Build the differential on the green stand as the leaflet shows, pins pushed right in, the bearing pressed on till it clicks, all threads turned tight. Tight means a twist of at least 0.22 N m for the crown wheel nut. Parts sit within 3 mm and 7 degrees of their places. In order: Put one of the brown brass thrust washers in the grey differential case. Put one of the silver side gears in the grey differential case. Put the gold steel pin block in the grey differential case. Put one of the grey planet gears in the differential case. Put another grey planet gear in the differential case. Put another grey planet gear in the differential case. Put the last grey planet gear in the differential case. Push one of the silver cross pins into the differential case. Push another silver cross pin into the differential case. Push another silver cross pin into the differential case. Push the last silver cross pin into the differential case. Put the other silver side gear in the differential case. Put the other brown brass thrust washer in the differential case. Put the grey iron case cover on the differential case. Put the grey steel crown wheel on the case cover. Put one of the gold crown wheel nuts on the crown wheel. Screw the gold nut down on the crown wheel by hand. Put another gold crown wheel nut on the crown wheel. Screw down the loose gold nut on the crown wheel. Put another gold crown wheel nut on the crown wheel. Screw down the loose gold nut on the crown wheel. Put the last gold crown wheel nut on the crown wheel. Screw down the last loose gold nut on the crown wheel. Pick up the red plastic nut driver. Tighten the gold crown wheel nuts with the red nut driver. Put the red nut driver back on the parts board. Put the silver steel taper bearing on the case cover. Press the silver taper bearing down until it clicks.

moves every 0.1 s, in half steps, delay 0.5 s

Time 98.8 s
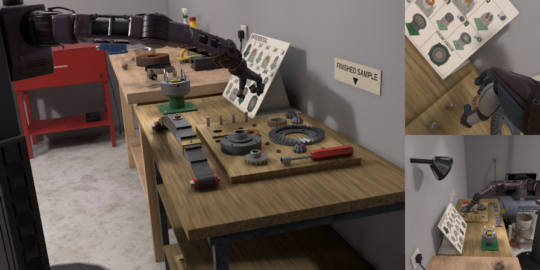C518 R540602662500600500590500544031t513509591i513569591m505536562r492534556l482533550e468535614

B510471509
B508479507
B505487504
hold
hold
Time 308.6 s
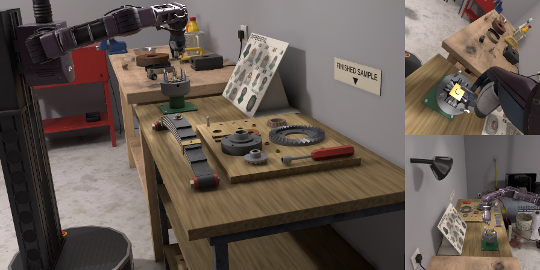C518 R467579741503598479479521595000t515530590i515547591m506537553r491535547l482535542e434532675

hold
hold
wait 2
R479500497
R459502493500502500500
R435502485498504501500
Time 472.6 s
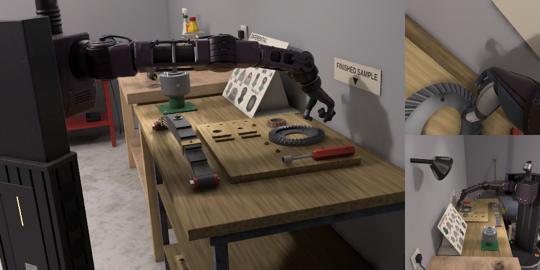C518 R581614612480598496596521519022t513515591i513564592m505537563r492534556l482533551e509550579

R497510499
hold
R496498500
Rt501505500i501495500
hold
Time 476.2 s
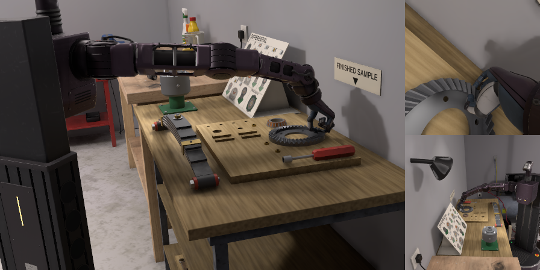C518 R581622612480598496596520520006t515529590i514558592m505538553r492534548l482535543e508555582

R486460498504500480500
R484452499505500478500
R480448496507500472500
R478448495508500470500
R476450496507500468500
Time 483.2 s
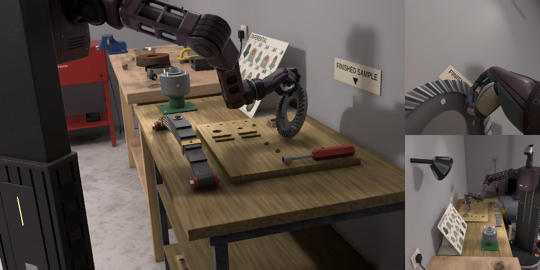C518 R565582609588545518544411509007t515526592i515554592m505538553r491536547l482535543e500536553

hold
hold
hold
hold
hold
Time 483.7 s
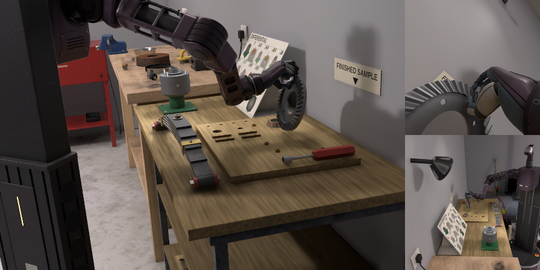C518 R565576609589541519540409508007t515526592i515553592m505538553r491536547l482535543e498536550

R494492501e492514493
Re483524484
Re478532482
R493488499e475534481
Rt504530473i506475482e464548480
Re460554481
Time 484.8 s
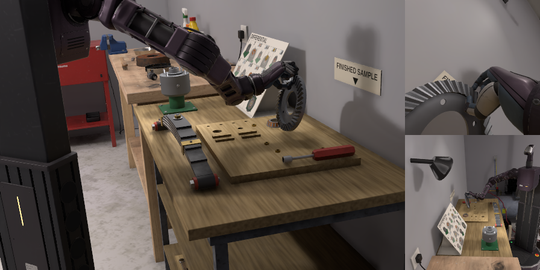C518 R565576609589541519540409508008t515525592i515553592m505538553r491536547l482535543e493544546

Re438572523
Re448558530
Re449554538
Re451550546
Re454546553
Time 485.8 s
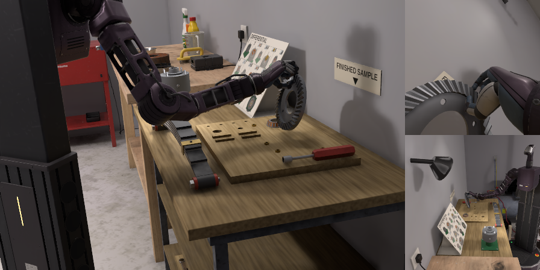C518 R565576609589541519540409508008t515525592i515553592m505538553r491536547l482535543e464577555

R468460526501480502500e512486461
R456468541501468502500e512482452
R446478555501460502500e509482454
R442482559501458502500e510482462
R443484561501456502500e513484467
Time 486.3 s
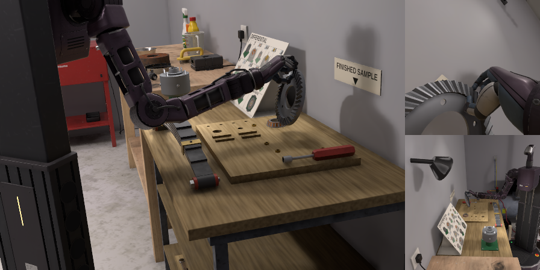C518 R563571610589541522540409510008t515525592i515553592m505538553r491536547l482535543e458582563

R444484558501456502500e517484474
R444484558501456502500e518486482
R444484558501456502500e522488490
R444482560501456502500e523488498
R439486567498452505500e529488504
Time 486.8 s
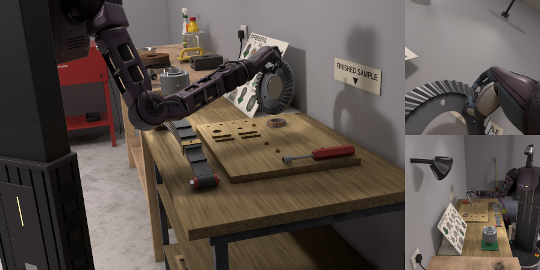C518 R551566625577541550535409521007t515525592i515553592m505538553r491536547l482535543e459579555

R441486566498452505500e534486506
R446484559501456502500t505530472e536486510
R448484558501456502500e538486515
R448484558501456502500e541486520
R449482560501458502500e542484527
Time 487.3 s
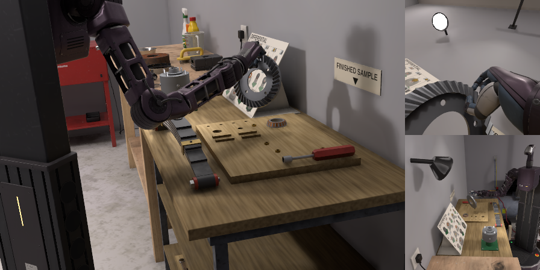C518 R537563641552540575525408532007t514525592i515553592m505538553r491536547l482535543e462578556

R449482560500458500500e542482533
R447482561498458501500
R447482561498458501500
R447480561501456502500
R451480559500458500500
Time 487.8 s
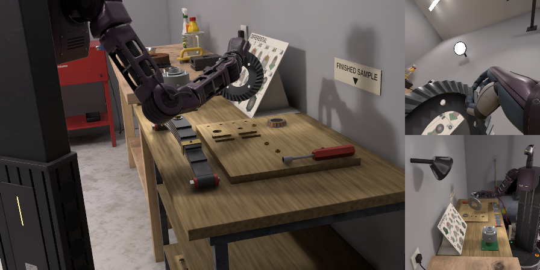C518 R523561658519539590511408538007t515525592i515553592m505538553r491536547l482535543e469576562

R453482556500462500500
R462484545498470501500
R472486529498478501500
R486488511
hold
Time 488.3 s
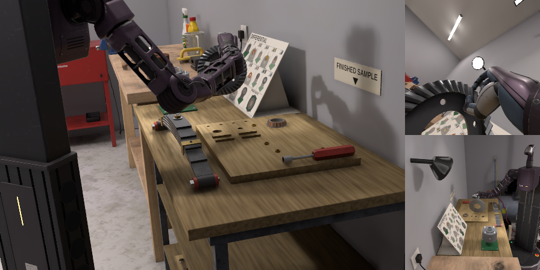C518 R509558675484538591497408538007t516525592i515553592m505538553r491536547l482535543e478572575

hold
hold
hold
R495492498 B501503499
B504510497
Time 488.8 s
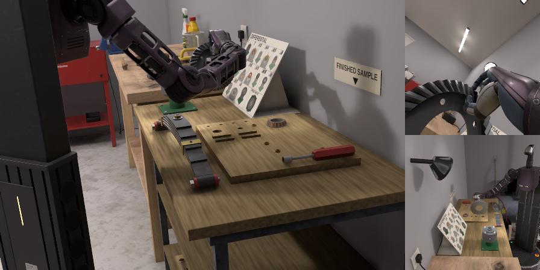C518 R503557682469538587491408537007t516525592i515553592m505538553r491536547l482535543e482570584

B508521494
B512532491
B516542488
B520551485
B523558483
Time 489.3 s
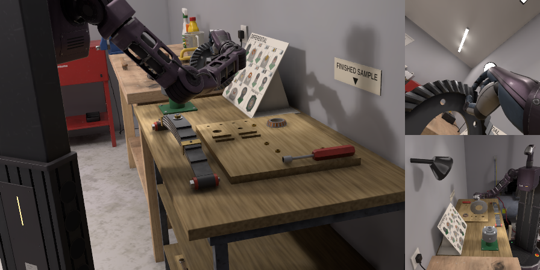C518 R503557682470538588491407537007t516526592i515553592m505538553r491536547l482535543e480570585

R498492496497500499500 B525563482
B525564481
B525563481
B524562482
B523559483
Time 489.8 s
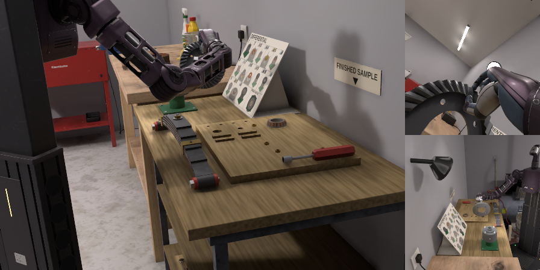C518 R492557696474538589493408537007t516526592i515553593m505538553r491536547l482535543e465570599

B521553484
B518545486
B514536489
B509525493
B505513496
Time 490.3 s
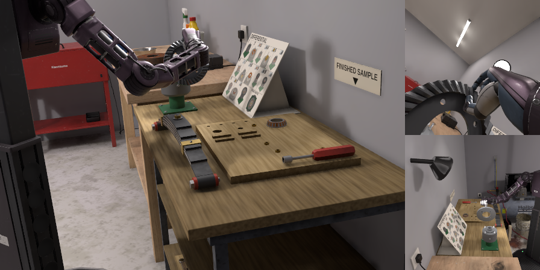C518 R477557716480538590495408538007t516526592i515553593m505538553r491536547l482535543e444570620

R498492492497498499500
hold
hold
hold
hold
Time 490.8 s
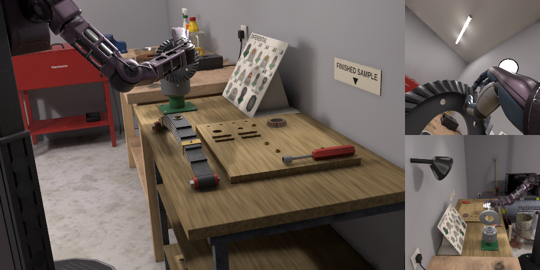C518 R469557727483539591496408538007t516526592i515553592m505538553r491536547l482535543e433570632

hold
hold
hold
hold
R495492498
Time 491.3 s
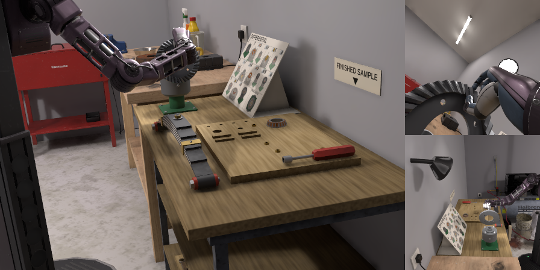C518 R470557726482539590496408539007t516526592i515553593m505538553r491536547l482535543e434569632

hold
hold
hold
hold
hold
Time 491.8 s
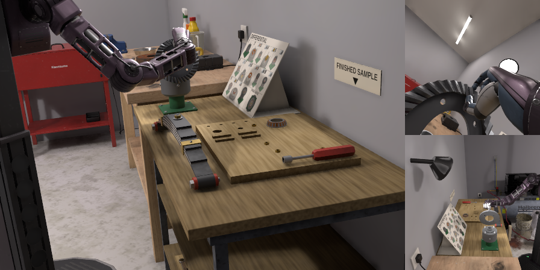C518 R470557726482539590496408539007t516526592i515553593m505538553r491536547l482535543e434569632

hold
R496492495
hold
Rt503530471i506476482
R496492495
hold
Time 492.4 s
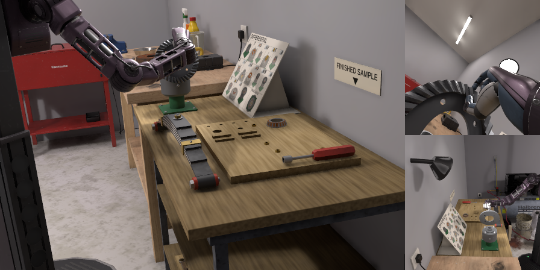C518 R470557726482539590496408539007t516526592i515553593m505538553r491536547l482535543e434569632

R495492498
R493496508499498498500
R490500520500496500500
R487504528500496500500
R486506531499496498500
R488504530491498495500
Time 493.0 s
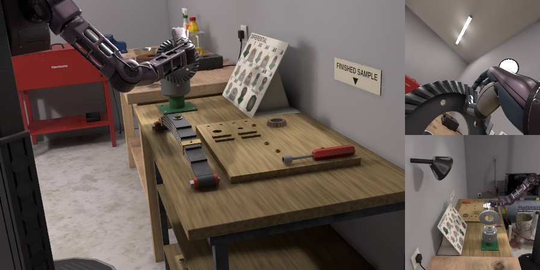C518 R470557726482539590496408539007t515526592i515553593m505538553r491536547l482535543e434569632

R488502530482498495500
R488500530472500493500
R488500530468500493500
R488500530465500492500
R490502529465500492500
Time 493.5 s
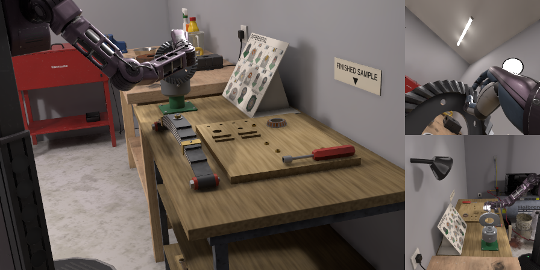C518 R468560733480540590494408539007t515526592i515553593m505538553r491536547l482535543e434569638

R490506529467500491500
R489506528466500490500
R489508528464500490500
R489510528465500492500
R490512525465500492500
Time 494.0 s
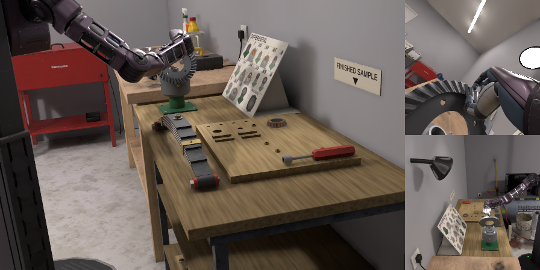C518 R466563741482560578489420559007t515526592i515553593m505538553r491536547l482535543e440563639

R490512525467500491500
R491512522466500490500
R492512520464500490500
R491514518464500490500
R491516518465500492500
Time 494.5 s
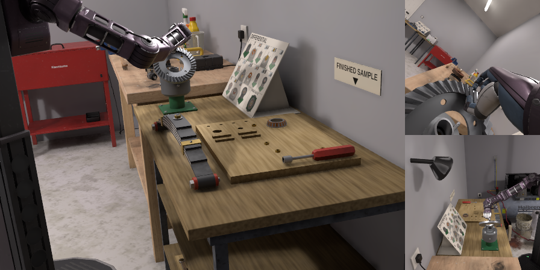C518 R464569749487582555484443581007t515526592i514553593m505538553r491536547l482535543e448552646

R493518517465500492500
R492518515465500492500
R491520513464500490500
R493520512466500490500
R494516510470500492500
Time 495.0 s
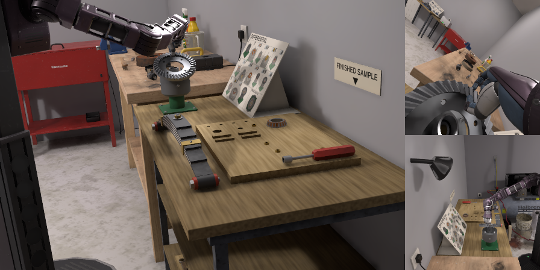C518 R463575753494595529481470593007t515526592i514554593m505538553r491536547l482535543e450544657

R492512506475500494500
R493506503485498496500
Rt504528471i506473481
R495494498
R495494498497500499500
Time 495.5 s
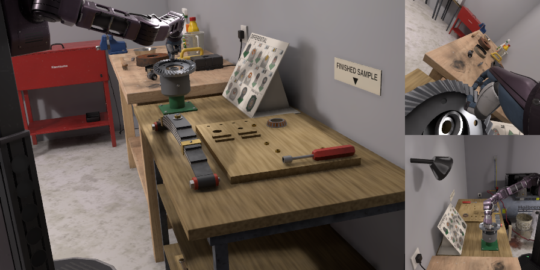C518 R463582756500600502480498598007t515527591i514554593m505538553r491536547l482535543e447538670

hold
hold
hold
R496492497
hold
hold
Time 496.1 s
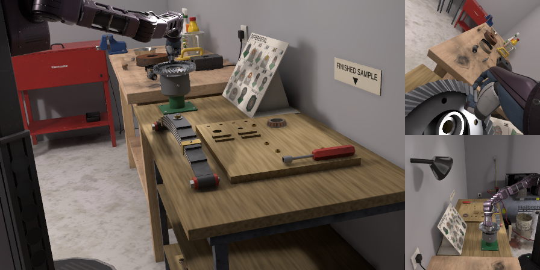C518 R462583756502600496480504598006t515528591i514555593m505538553r491536547l482535543e445537674

Rt504527473i506472480
hold
hold
hold
R496494500
R496496500
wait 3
R495494503
R495494507
R493494512497502499500
R491492513
R492492511
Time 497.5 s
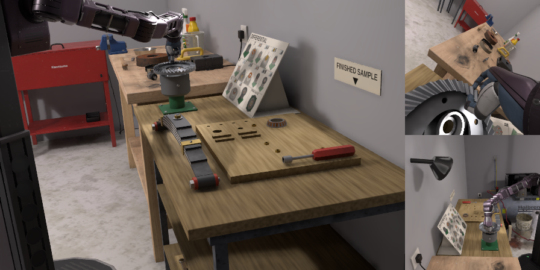C518 R462584756502600496480505598006t515528590i514556593m505538553r491536547l482535543e445537674

R493492508500500500500
R494492505t504527474i506472479
R494492505
hold
hold
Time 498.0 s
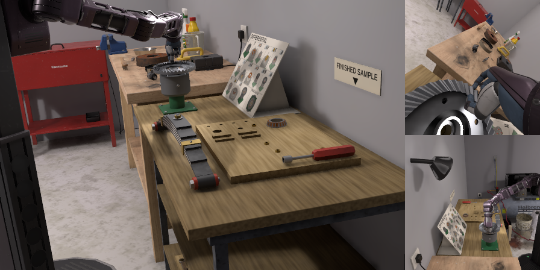C518 R462584758502600495481506598006t515528590i515556593m505538553r491536547l482535543e443536677

hold
hold
hold
R494498501
R494504501
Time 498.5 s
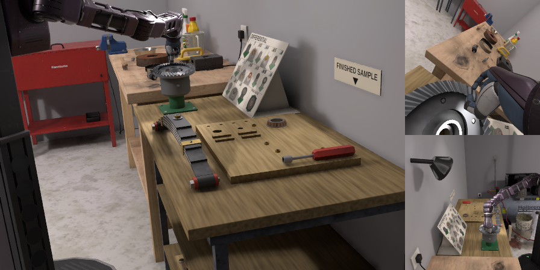C518 R462584759502600495481505598006t516528591i514555593m505538553r491536547l482535543e443536678

R496508500
R496510500
R496510500
R495506498i507471478
R496500497
